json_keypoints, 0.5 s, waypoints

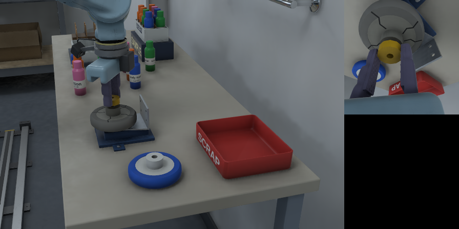R 488 -3 95, 0 0 -100, 55 84 0, 30. Camera 387 -813 435, 24 87 -43, 96 -27 0
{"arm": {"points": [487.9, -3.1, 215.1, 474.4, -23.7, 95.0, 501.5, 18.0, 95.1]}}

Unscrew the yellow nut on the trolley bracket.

{"arm": {"points": [473.0, -2.4, 214.2, 478.5, -11.8, 94.3, 468.6, 5.5, 94.1]}}
